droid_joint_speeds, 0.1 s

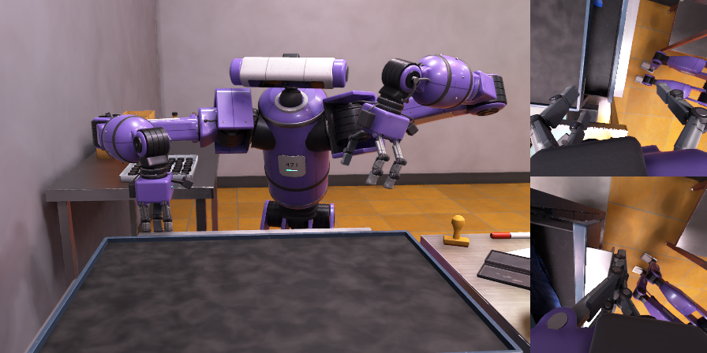R joints 72 88 -33 119 -88 94 -54, 506 -285 53, 0 0 -100, -97 -24 0, 0. L joints 134 108 -79 128 125 -82 -2, 437 210 225, 5 -32 -95, -81 -57 15, 128. Torso joints 349. Camera 1583 181 521, -95 -17 -26, -18 98 0

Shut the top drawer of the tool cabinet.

[0.40, -0.53, -0.21, -0.62, -0.27, 0.27, -0.18, 1.00, -0.01, 0.01, -0.01, 0.02, -0.01, 0.02, -0.01, 0.00, 0.008]
